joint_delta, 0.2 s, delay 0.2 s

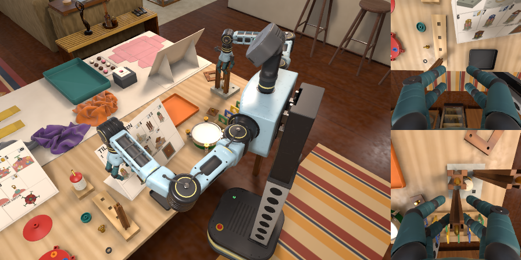R joints 95 90 -98 103 -91 86 -59, 415 -469 190, 0 -1 -100, -31 -95 1, 36, tips 19 -26 131, 19 26 131, -19 15 129, -19 -13 128. L joints 93 84 -77 99 -87 106 -90, 431 458 301, 0 0 -100, -27 -96 0, 36, tips 19 26 131, 19 -26 131, -19 -26 131, -19 26 131. Torso joints 742. Base. Camera -96 866 1157, 33 -61 -72, -88 -47 -1

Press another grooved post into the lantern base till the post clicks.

R497503498506496493503501t500500500i500500500m500501500r500499500 L486513494460485482445499t500500500i500500500m500500500r500500500 T499 B500500500
